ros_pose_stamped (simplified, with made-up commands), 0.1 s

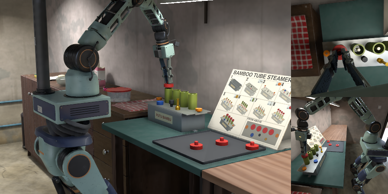R 610 236 993, 20 3 -98, 14 -99 0, 14. Base. Camera -650 -1540 1283, 53 83 -17, 84 -54 -1
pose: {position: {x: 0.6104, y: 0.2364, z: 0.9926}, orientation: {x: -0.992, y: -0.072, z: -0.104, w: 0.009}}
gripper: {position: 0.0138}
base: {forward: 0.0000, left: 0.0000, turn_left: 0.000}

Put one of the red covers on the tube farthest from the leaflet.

pose: {position: {x: 0.6098, y: 0.2355, z: 0.9878}, orientation: {x: -0.992, y: -0.072, z: -0.104, w: 0.009}}
gripper: {position: 0.0088}
base: {forward: -0.0001, left: 0.0001, turn_left: 0.000}
